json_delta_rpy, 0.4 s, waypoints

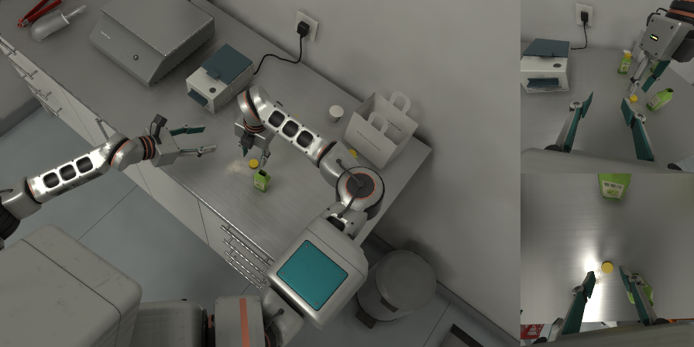R 588 -345 62, 0 0 -100, -58 -81 0, 54. L 632 -202 103, 38 -79 -48, -90 -44 -1, 64. Camera -13 -268 1175, 44 -7 -90, -9 -100 4

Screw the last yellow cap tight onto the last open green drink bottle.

{"right": {"position": {"x": -0.5, "y": -0.4, "z": -39.5}, "rotation": {"roll": 0.4, "pitch": -0.3, "yaw": 0.0}}, "left": {"position": {"x": 0.1, "y": -0.1, "z": -0.3}}}
